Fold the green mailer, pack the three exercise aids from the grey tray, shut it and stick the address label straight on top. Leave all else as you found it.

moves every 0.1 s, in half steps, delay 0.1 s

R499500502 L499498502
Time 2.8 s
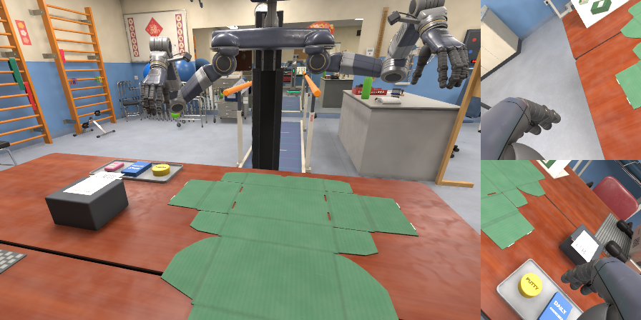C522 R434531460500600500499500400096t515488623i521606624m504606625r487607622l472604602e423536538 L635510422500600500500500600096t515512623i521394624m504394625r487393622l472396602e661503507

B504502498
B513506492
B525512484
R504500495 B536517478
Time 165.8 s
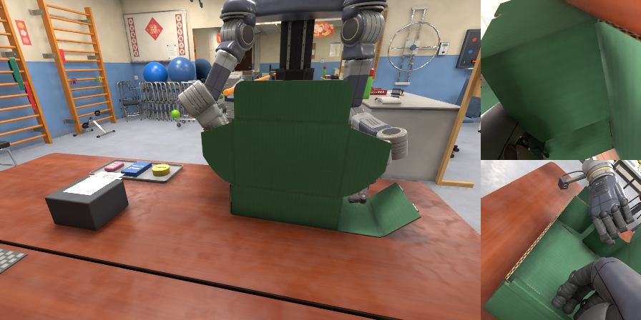C522 R507568390500600499598500478028t515524624i521566625m504569625r488565621l473567610e469534465 L559566359468535412594504467014t517474607i517433608m506457574r490460566l479461559e606547469

R494516500t500504500m500497500r500498500
R494516500r500498500l500498500
R494516500502500501500i500496499r499500500
R494514500t500502499i500495499
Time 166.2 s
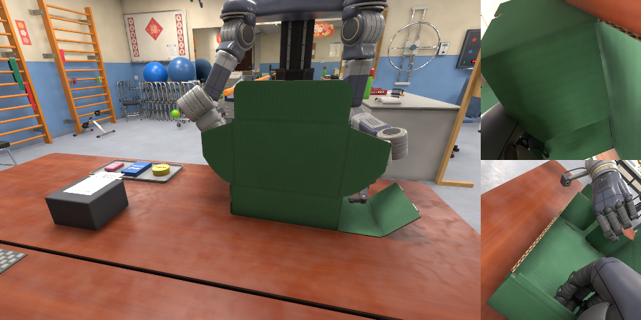C522 R506570390501600499598499479024t515527624i521566625m504566625r488563621l473564610e470535465 L559566359468535412594504467014t517474607i517433608m506457574r490460566l479461559e606547469

R494514500t500503499r500499500 Lm500500502
Rt500504499i500494499m500499500
R494510500t500505499m500498500
Rt500505499i499493499r501498499
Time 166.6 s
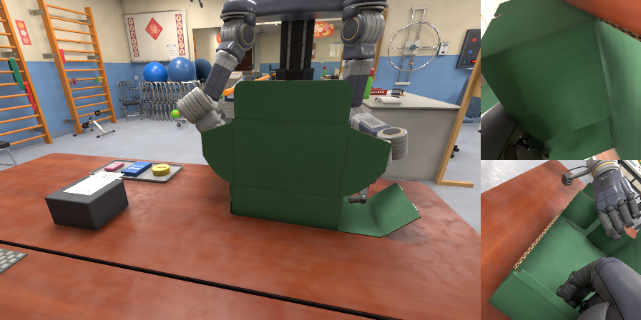C522 R506571390501600500598499479023t515528623i521566625m504566625r487564621l473563610e470535465 L559566359468535412594504467014t517474607i517433608m506456574r490460566l479461559e606547469

Rt500506498i499492498m500498499
Rt501507498i500491498m500497499
Rt501508498
R494508500t501509498i500491498 Lm499501503
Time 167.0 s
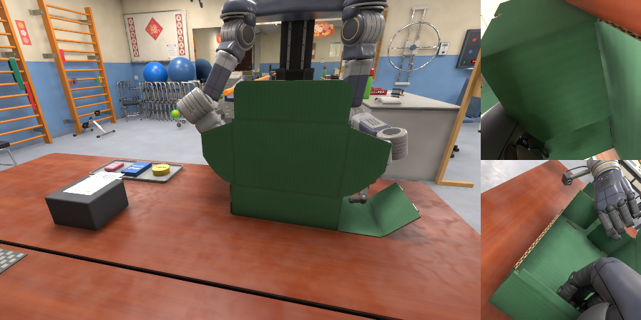C522 R506571390501600500598499479021t515530623i521565625m504565625r488563621l473563610e470535466 L559566359468535412594504467014t517474607i517433608m506456574r490460566l479461559e606547469

Rt501509498i499490497m500497499
Rt501510498
Rt501510497i499489497m500496499r500498500 Lm500500503
Rt501511497i500488497
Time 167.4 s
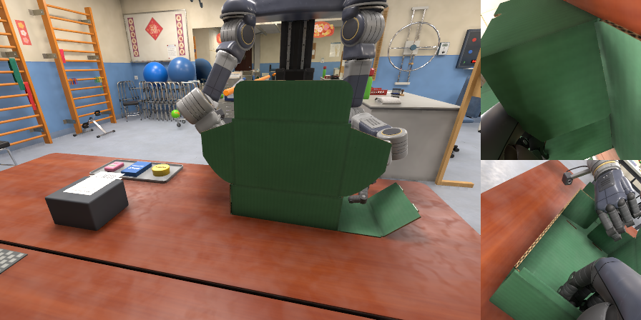C522 R506571390501600500598499479019t515531623i521565625m504565625r488563621l473563610e470535466 L559566359468535412594504467014t517474607i517433608m505457574r490460566l479461559e606547469

Rt501512496r500497499
Rt501516495i500484496m501493498r500496499l500497500
Rt502517495m501492498 Lm501499503
Rt502518494i499483495l500497500
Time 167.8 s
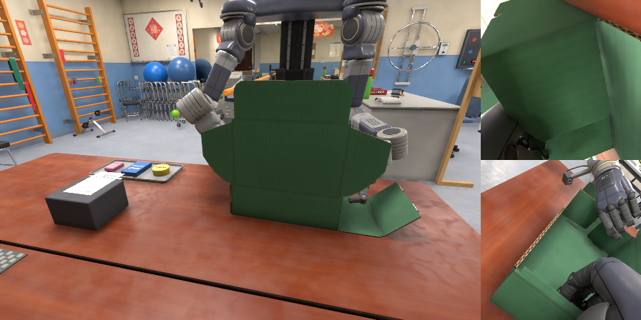C522 R506571390501600500598499479017t515532623i522564625m504564625r488562621l473562610e470535466 L559566359468535412594504467014t517474607i517433608m506457574r490460566l479461559e606547469

Rt502519494r500497499
Rt502520493i498483494m500493497r500496499
hold
Rt502522492
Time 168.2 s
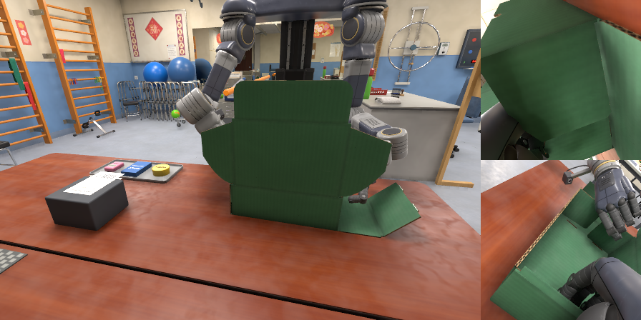C522 R506572390500600500598500479015t515532623i521563625m504563625r487561621l473560610e470535466 L559566359468535412594504467014t517474607i517433608m507457574r490460566l479461559e606547469

Rt503524491i500480493m500490497r501496499l500498500
Rt503525490i500479492
Rt503526489i499479492m500490496r501495499
Rt503527489i498479492
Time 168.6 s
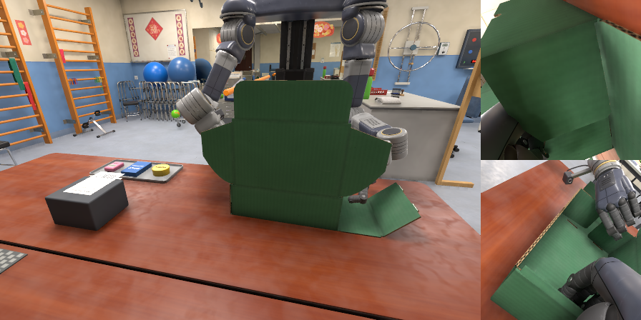C522 R506572390500600500598500479013t515533623i521562625m504561625r488560621l473558610e470535466 L559566359468535412594504467014t517474607i517433608m507457574r490460566l479461559e606547469

hold
Rt504529488i500478491m501490496r500495498
Lm499500503
Rt505530486i501477490m501489495r500494498
Rt505531486
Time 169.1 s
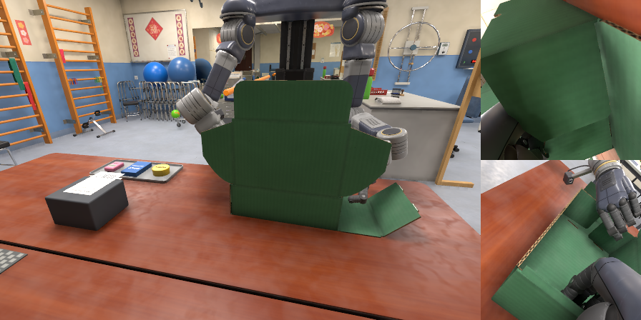C522 R505572390500600500598500479012t515534623i518561625m504561625r487559621l473558610e470535466 L559566359468535412594504467014t517474607i517433608m506457574r490460566l479461559e606547469

hold
hold
L497514501
L499500504m501500503
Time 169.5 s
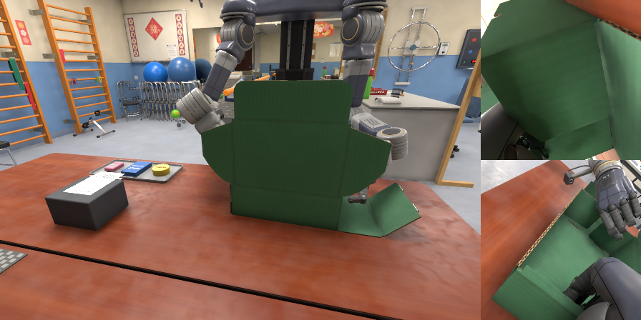C522 R505572390500600500598500479012t515534623i516560625m504560625r487559621l473558610e470535466 L559566359468535412594504467014t517474607i517433608m506457574r490460566l479461559e606547469

L500484506503500499500
L503466510505500498500
Rt504530486i503477490r501495498 L504450518509500499500m500500499
L504444525515498499500m500500498
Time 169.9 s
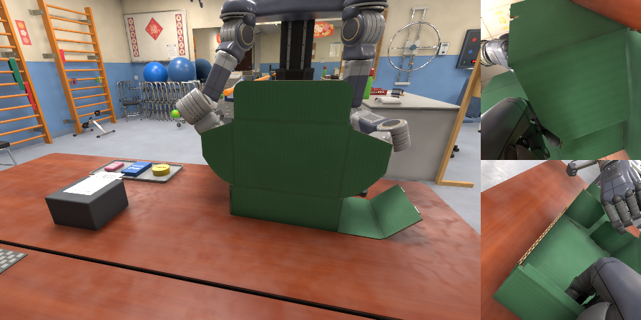C522 R505572390500600500598500479010t515535622i517560625m504560625r487558621l473558610e470535466 L559561361468539414594503467014t517474607i517433608m507457577r490460566l479461559e606547470

L496448528521494501500
Rt501529486i497480491 L487460529524490504500
L480474531526486509500
L475486529528482512500
